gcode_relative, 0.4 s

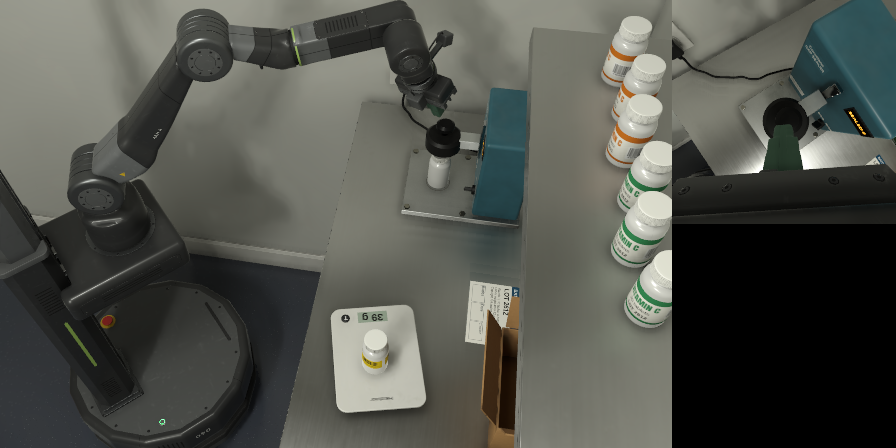R 718 -348 255, 42 -1 -91, 27 -95 14, 0. Camera -26 -1118 1278, 32 51 -80, 83 -56 -3

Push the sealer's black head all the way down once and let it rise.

G91 G1 X19.2 Y-6.0 Z-12.5 A-5.8 B4.8 C-6.2 S0.0
